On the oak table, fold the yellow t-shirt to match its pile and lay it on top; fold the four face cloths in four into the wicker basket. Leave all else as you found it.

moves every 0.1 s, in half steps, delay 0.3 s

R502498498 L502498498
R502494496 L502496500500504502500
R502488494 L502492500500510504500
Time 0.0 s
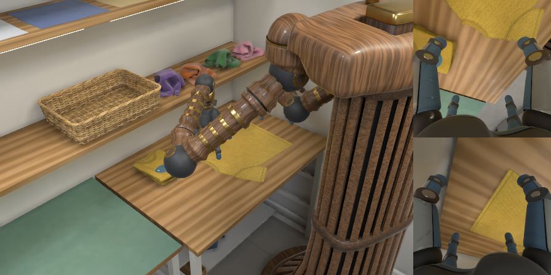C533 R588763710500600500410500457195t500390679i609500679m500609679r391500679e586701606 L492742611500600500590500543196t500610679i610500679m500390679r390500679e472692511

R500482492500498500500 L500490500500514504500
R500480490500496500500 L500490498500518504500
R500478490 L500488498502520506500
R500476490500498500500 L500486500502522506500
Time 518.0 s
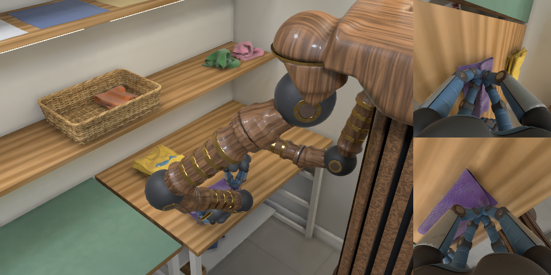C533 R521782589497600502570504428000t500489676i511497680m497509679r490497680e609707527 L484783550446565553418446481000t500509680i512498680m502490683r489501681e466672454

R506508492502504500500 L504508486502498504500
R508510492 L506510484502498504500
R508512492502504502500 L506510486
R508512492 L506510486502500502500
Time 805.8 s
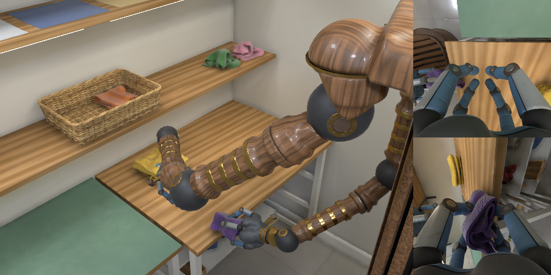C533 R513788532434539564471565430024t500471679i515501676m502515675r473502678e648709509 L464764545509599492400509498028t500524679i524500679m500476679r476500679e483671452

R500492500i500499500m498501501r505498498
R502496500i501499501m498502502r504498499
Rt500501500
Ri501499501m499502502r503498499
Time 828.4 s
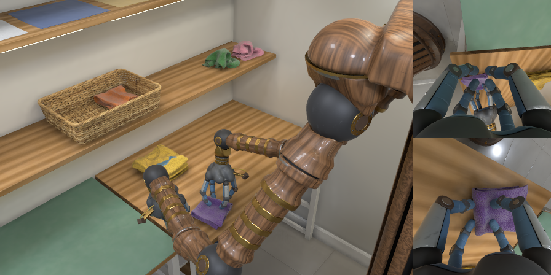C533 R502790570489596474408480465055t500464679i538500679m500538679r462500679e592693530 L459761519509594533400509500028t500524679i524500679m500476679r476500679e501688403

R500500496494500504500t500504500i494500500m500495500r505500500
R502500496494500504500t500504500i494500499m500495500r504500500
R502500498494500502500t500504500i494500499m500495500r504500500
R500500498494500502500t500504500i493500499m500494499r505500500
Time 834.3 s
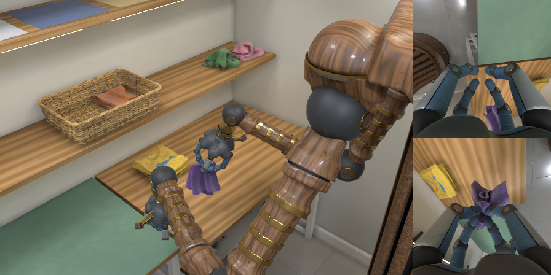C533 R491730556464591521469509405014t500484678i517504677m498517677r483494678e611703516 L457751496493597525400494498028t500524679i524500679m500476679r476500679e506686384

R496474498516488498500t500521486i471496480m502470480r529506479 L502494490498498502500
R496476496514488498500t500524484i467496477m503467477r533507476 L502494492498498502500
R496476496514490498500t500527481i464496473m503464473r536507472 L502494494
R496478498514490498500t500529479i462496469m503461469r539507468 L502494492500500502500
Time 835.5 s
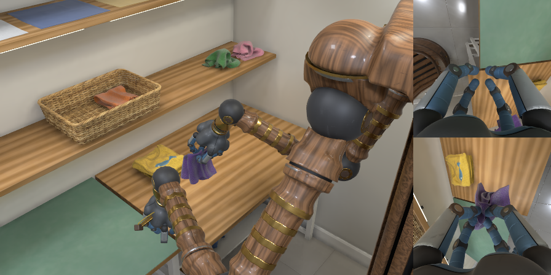C533 R487716555462585537493537408011t500484678i514505676m495515676r483493677e607702515 L456749491489597523401489497028t500524679i524500679m500476679r476500679e507684380

hold
hold
hold
hold
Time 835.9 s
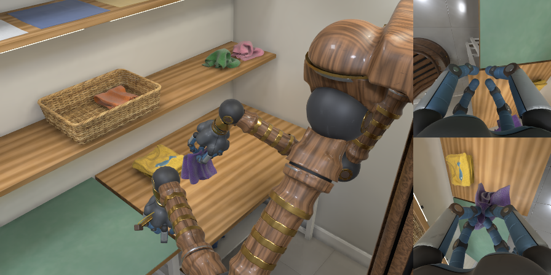C533 R487716555462585537494537408011t500484678i514505676m495515676r483493677e607702514 L456749491489597523401489497028t500524679i524500679m500476679r476500679e507684380

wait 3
R500480498504500502500
R496462496506500504500
R492452494506498506500
R490448496506498506500
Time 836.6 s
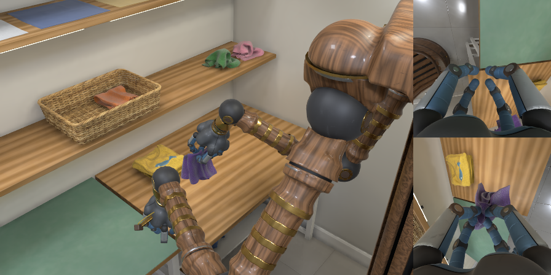C533 R487716555462585537494537408011t500484678i514505676m495515676r483493677e607702514 L456749491489597523401489497028t500524679i524500679m500476679r476500679e507684380

R490440496508500508500
R488432496508500508500
R488428494508500508500
R488424494510500510500
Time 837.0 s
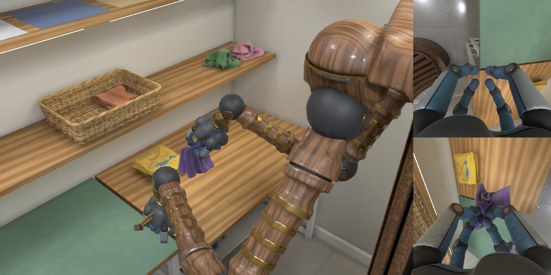C533 R485707554459582540493541409011t500484678i514505676m495515676r483492677e604701514 L456749491489597523401489497028t500524679i524500679m500476679r476500679e507684380

R486420494510500510500
R486418494510500510500
R486416492510500510500
R486416494510500510500
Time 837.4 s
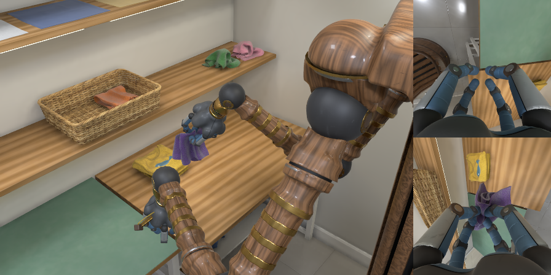C533 R481691553454576545490546412011t500484678i514504676m495515676r483492677e598698513 L456749491489597523401489497028t500524679i524500679m500476679r476500679e507684380

R486414496510500512500i463496471e462478492
R488416494510500512500m505462471
R490418494510500510500
R492420496510500510500
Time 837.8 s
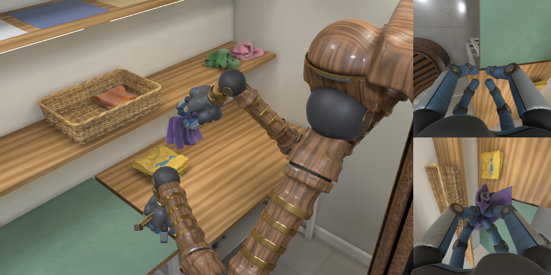C533 R477673552449570550486551415011t500484678i514504676m495515676r483492677e590694513 L456749491489597523401489497028t500524679i524500679m500476679r476500679e507684380

R492426496510500510500
R492432498510500508500
R492436498508500508500
R494442496506500508500
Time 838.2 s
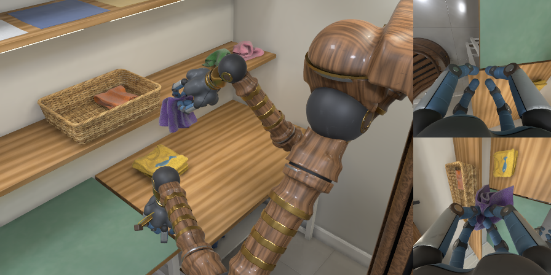C533 R474655551444562555482556419011t500484678i514504676m495515676r483492677e582689512 L456749491489597523401489497028t500524679i524500679m500476679r476500679e507684380

R496450498506500506500
R498456498506500506500e482484494
R500476498
Rt500524484i469496478m505468478r533508476
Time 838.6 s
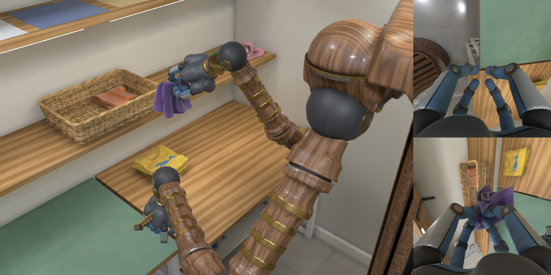C533 R471641550441556558479559422011t500484678i514504676m495515676r483492677e576684512 L456749491489597523401489497028t500524679i524500679m500476679r476500679e507684380

R504498500t500519489i476496485m505475485r526508483
Rt500514492i484496491m505483491r519508489
Rt500514492
Rr519508488
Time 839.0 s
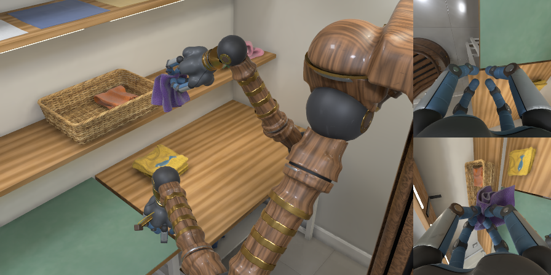C533 R470635550439553559478560423011t500484678i514504676m495515676r483492678e573682512 L456749491489597523401489497028t500524679i524500679m500476679r476500679e507684380

R506498500t500518490i479496487m505478487r524508485
Rt500521487i474496483m505473483r528508481
R506498500t500524484i471496479m505470479r532508477
Rt500526482i467496476m505466476r535508474
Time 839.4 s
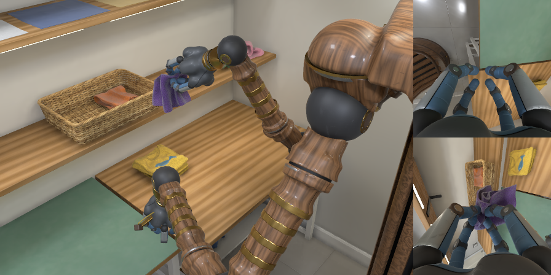C533 R470635550439553559478560423013t500483679i515504677m495516677r483492678e573682512 L456749491489597523401489497028t500524679i524500679m500476679r476500679e507684380

Rt500529480i464496472m505463472r539508470
Rt500528480i465496473m505464473r537508470
Rt500523485i472496480m505471480r530508478
Rt500517490i479496487m505478487r523508485 B503502500
